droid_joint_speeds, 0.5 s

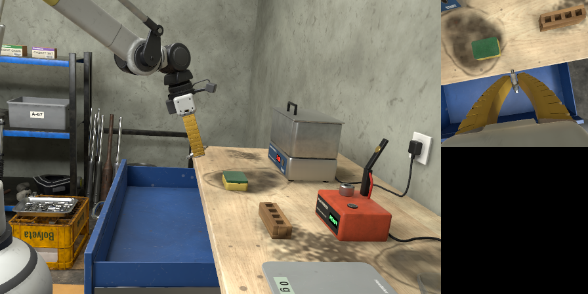R joints 54 13 120 -11 75 37, 310 -477 1021, 0 -33 -95, -100 0 0, 13. Torso joints 80. Camera -740 -381 1297, 96 -14 -23, -13 -99 8

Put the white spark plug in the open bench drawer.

[-0.16, 0.23, 0.38, 0.28, 0.40, 0.12, 0.91, 0.000]
